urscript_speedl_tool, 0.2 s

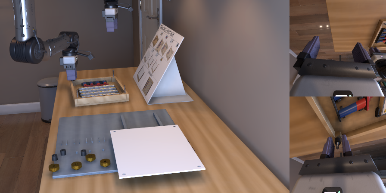R -350 469 1756, 0 100 0, 4 0 -100, 24. L -178 291 2057, 0 100 0, -9 0 -100, 94. Base. Camera 521, -1 31 95, 100 3 0

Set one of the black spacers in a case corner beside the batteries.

speedl(in_tool([0.000, 0.000, 0.000, 0.00, 0.00, 0.00]), a=5) # right
rq_move(181) # right
speedl(in_tool([0.000, 0.000, 0.000, 0.00, 0.00, 0.00]), a=5) # left
rq_move(0) # left
set_base([0.000, 0.000, 0.00])
